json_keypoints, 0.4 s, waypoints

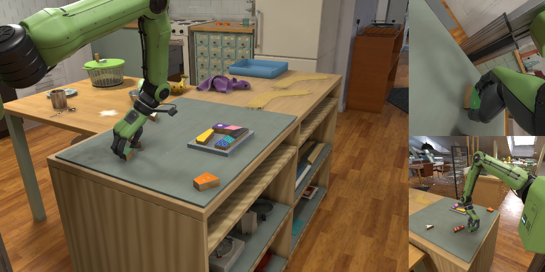R 365 -254 34, 23 34 -91, -89 46 -5, 32, tips 15 22 124, 23 72 125, 7 67 125, -10 43 56. Base. Camera -588 -672 516, 90 15 -40, 15 -99 -3
{"arm": {"points": [337.0, -295.1, 143.0, 387.7, -265.9, 35.0, 341.4, -242.0, 32.3], "thumb": [15.1, 22.1, 124.1], "index": [23.5, 72.1, 125.1], "middle": [6.6, 66.7, 124.9], "ring": [-9.9, 42.8, 55.7]}, "base": [0.0, 0.0, 0.000]}

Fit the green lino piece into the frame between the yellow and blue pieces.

{"arm": {"points": [337.6, -295.8, 172.9, 381.0, -262.5, 64.5, 348.1, -245.4, 62.9], "thumb": [16.1, 36.2, 121.3], "index": [22.7, 67.0, 124.3], "middle": [5.5, 59.7, 122.9], "ring": [-9.9, 42.8, 55.6]}, "base": [0.0, 0.0, -0.001]}
